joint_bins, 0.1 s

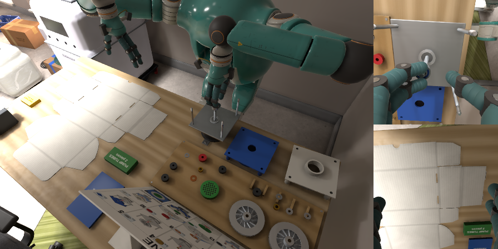R joints 116 77 -43 114 112 -115 -19, 438 -220 957, 0 0 -100, 0 100 0, 126, tips 0 -75 146, 12 74 147, -12 74 147. L joints 129 75 -69 129 111 -94 84, 396 149 884, 2 0 -100, -100 0 -2, 23, tips 0 21 145, 12 -18 145, -12 -18 145. Torso joints 293. Base. Camera 882 391 1406, -51 -40 -77, -55 83 -7

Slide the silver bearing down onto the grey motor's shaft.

128 128 128 128 128 128 128 255 128 128 128 128 128 128 128 128 128 128 128 128 128 128 128 128 52 128 128 128 128 128 128 128 128 128 128 128 128 128
